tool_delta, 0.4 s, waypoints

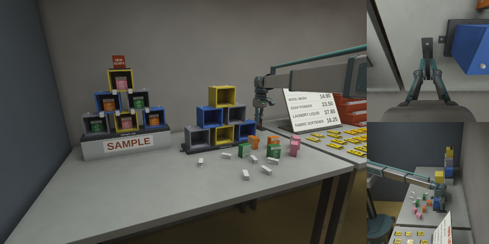R 449 296 1027, -1 100 1, -94 0 -33, 7. Base. Camera 400, -1 27 96, 100 4 0

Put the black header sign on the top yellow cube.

R501560358500500443494 B500500500
